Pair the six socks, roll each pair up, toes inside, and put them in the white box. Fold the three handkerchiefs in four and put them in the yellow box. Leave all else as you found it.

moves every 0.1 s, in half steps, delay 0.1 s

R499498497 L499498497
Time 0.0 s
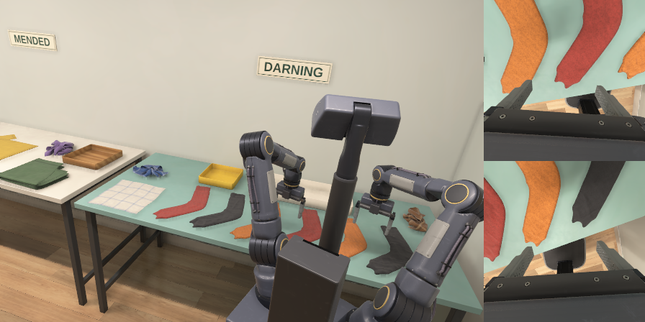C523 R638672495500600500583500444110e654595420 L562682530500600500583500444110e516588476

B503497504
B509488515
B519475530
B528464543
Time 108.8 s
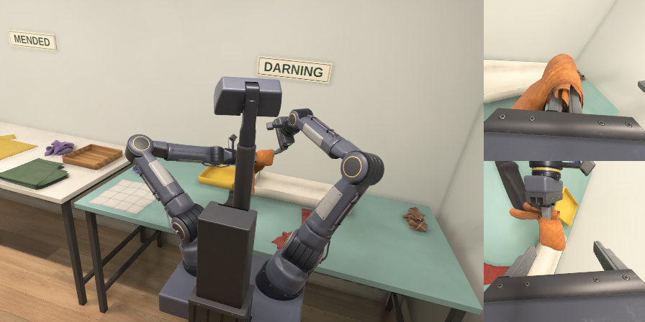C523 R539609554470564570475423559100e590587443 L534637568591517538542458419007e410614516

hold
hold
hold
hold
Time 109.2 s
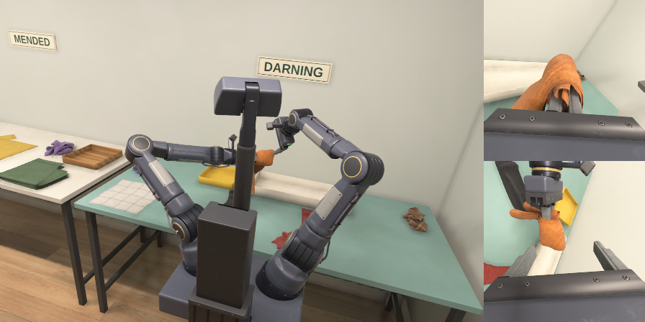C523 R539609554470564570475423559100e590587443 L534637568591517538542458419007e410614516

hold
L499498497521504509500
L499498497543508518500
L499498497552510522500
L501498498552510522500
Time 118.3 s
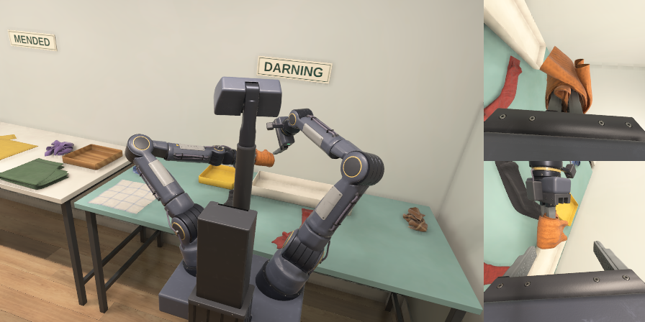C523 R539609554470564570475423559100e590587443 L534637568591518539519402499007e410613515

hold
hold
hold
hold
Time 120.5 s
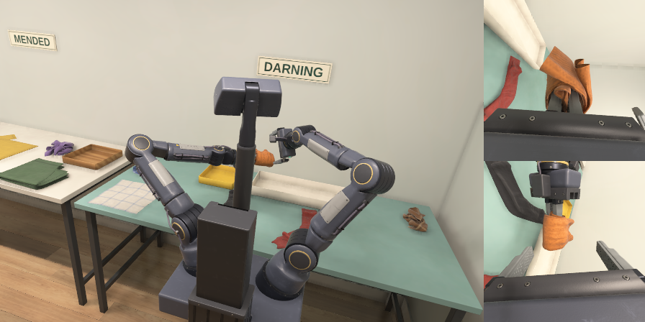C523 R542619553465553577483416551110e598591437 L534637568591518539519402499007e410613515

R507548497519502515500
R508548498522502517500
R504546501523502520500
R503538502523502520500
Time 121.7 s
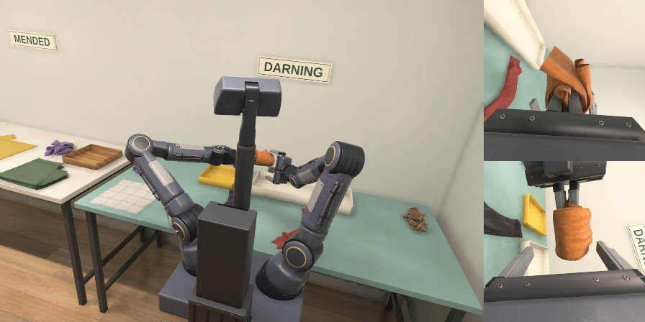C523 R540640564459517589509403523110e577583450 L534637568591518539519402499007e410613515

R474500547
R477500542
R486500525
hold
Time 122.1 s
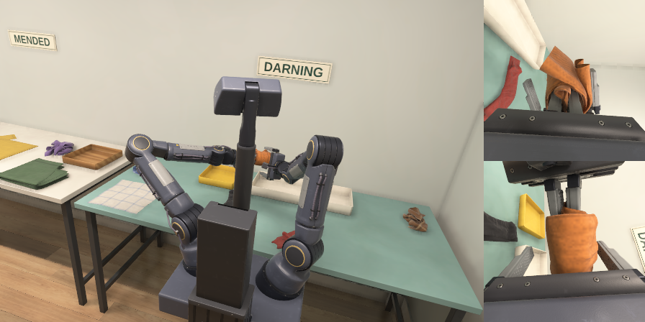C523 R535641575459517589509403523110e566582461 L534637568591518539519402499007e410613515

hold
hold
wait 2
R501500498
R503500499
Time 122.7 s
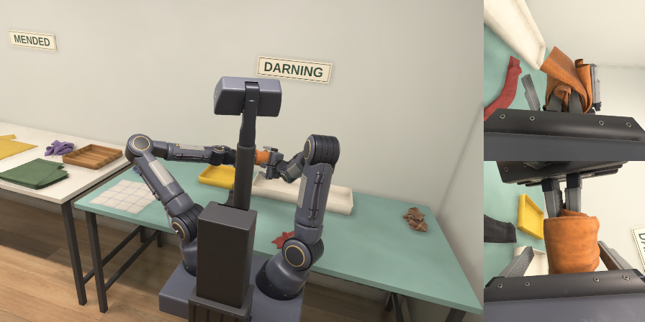C523 R534641576459517589509403523110e565582462 L534637568591518539519402499007e410613515

hold
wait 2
R499496497500500500497
R501494498
R501492498
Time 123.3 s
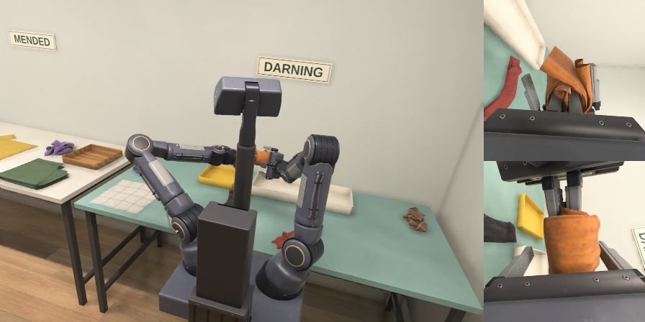C523 R534641576459517589509403523110e565582462 L534637568591518539519402499007e410613515

R501492498502500501497
R501494498502500501497
R501498498
R501500498500500500497
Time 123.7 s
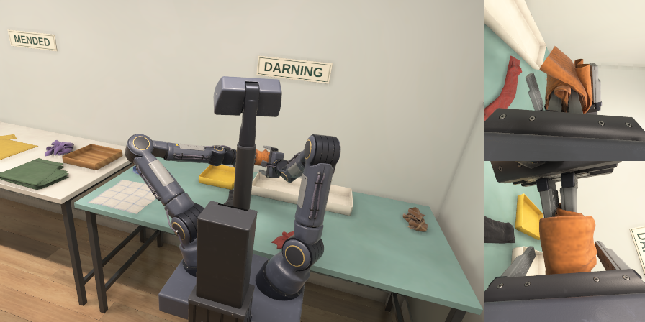C523 R534640576459517590509403523104e565582461 L534637568591518539519402499007e410613515

hold
R501498496500500500497
hold
R502498497500500500497
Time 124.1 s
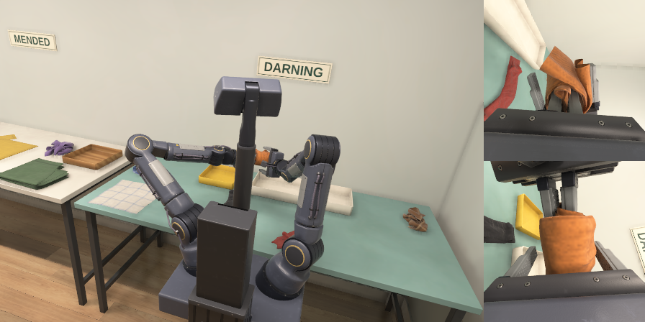C523 R534640576459517590509403523098e565582461 L534637568591518539519402499007e410613515

hold
R501498498500500500497
hold
R499498497500500500497
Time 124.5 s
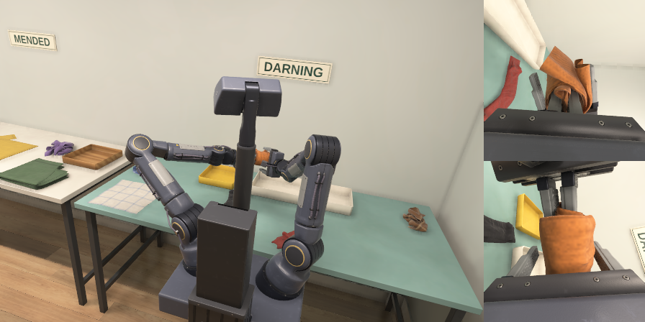C523 R535640576459517590509403523092e565582461 L534637568591518539519402499007e410613515

hold
R499498497500500500497
hold
R501498498500500500497
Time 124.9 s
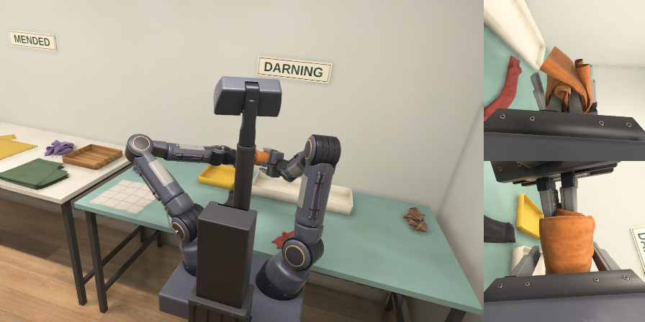C523 R534640576459517589509403523086e565582461 L534637568591518539519402499007e410613515

hold
R502500497500500500497 L501498498500500500506
hold
R499498497503500499497
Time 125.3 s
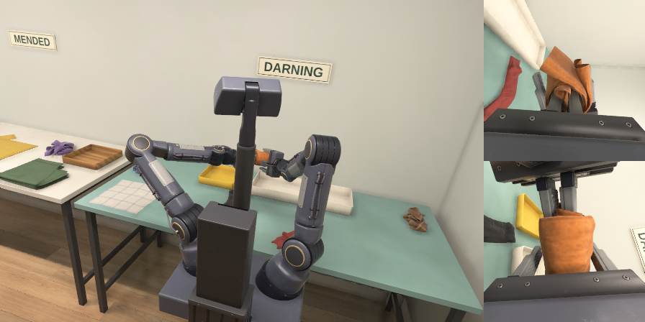C523 R534640576459518589509403523080e565582461 L534637568591518539519402499007e410613515

R499498497
R499500497500500500497
hold
R501498498500500500497
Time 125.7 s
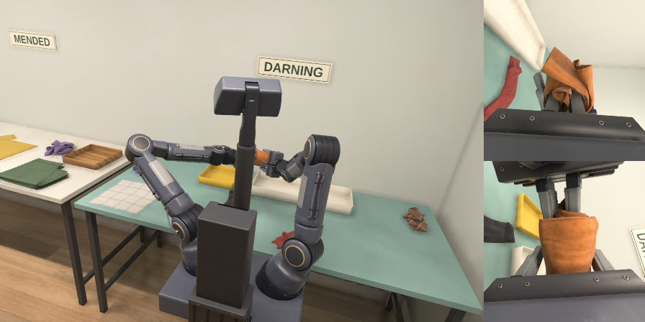C523 R534640576459517590509403522074e565582461 L534637568591518539519402499013e410613515

hold
R502498497500500500497
hold
R501498498500500500497
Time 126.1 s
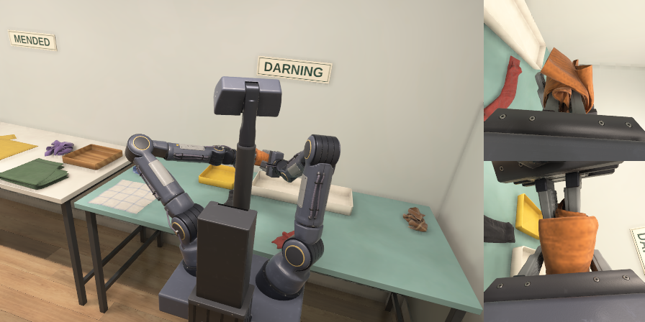C523 R534640576459517590509403523068e565582461 L534637568591518539519402499013e410613515

hold
R499498497500500500497
hold
R501500496500500500497 L501498496
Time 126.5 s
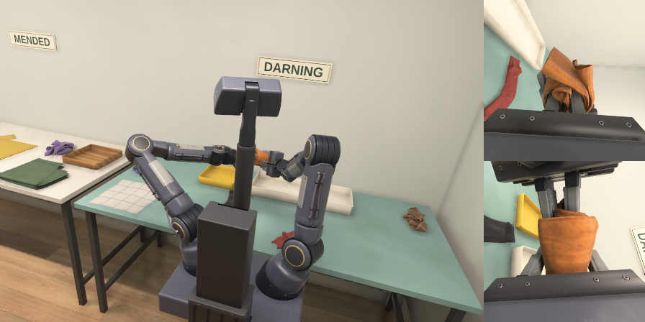C523 R534640576459517590509403523062e565582461 L534637568591518539519402499013e410613515

hold
R501498498500500500497
R501498498
R501500498500500500497 L501498498
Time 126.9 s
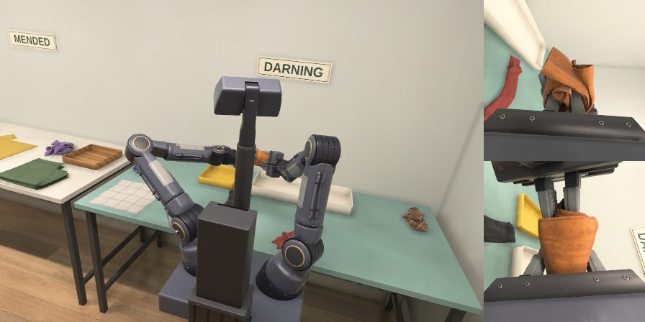C523 R534640576459517590509403523056e565582461 L534637568591518539519402499013e410613515

hold
R499500497500500500497
hold
R501500496500500500497
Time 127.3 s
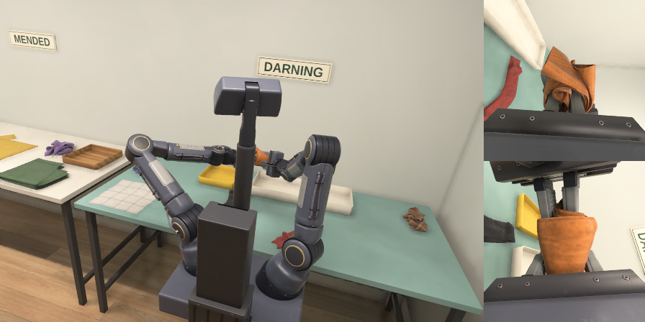C523 R534640576459517590509403523051e565582461 L534638568591518539520402499012e410613515

hold
R502500497500500500497
hold
R499502497500500500497
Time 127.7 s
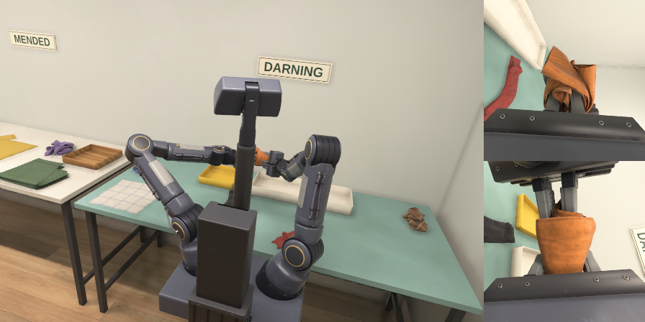C523 R534639576459517590509403523046e566582461 L534638568591518538520402499012e410613515

hold
R499502497501498498497
R501502496
R501504496498500499497
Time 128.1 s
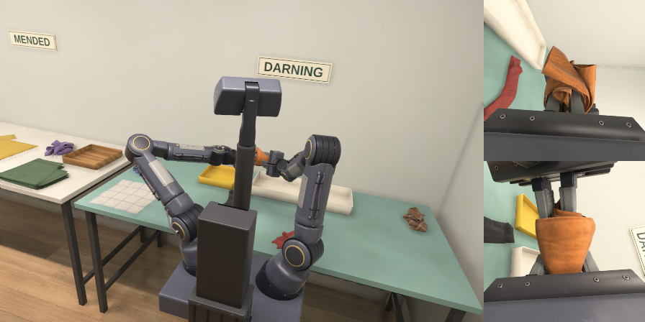C523 R534639576459516590509403522043e566582461 L534638568591518538520402499012e410613515

hold
R498504496500500500497
hold
R499504494498500499497
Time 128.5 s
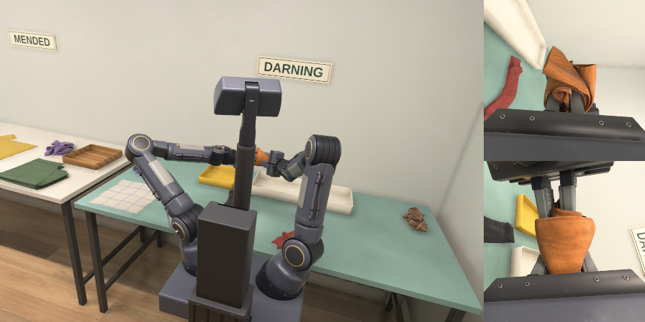C523 R535639576459516590510403522040e566582461 L534638568591518538520402500011e410613515

hold
R498502496499498497497
hold
R498504496500500500497
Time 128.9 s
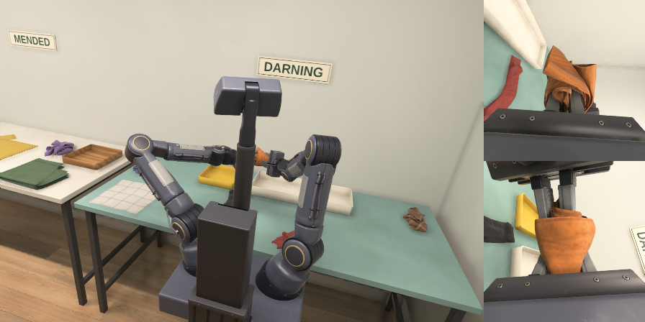C523 R535639576459517590509403523038e566582461 L534638568591518538520402500011e410613515

R497504493500500500500
R496504495500500500497
hold
R496504495499498497497
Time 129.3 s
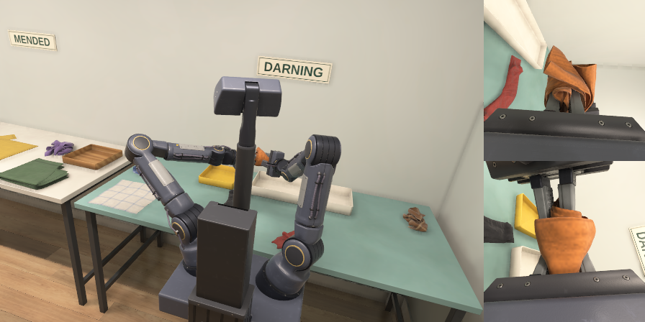C523 R535639576459516590510403522035e566582461 L534638568591518538520402500011e410613515

hold
R497504493498498499490
R496504495500500500490
R494502494501498498494
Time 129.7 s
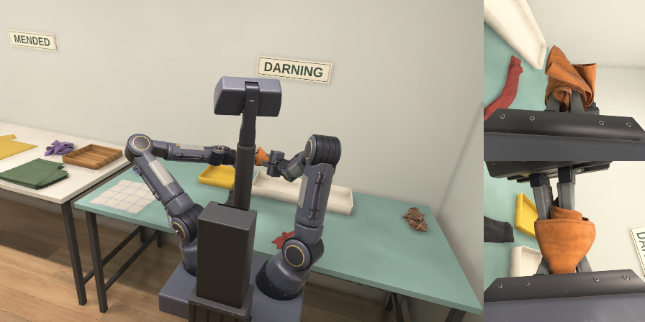C523 R535639577459517590510403523027e566582461 L534638568591518538520402500011e410613515

R494502494499498497500
hold
hold
hold
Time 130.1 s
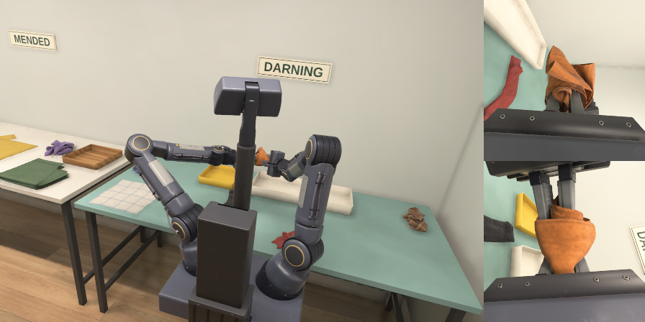C523 R535639577459517590510403523024e566582461 L534638568591518538520402499011e410613515

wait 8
R494504494
R496504495
R498504496
R499504497501498498497
R502504497
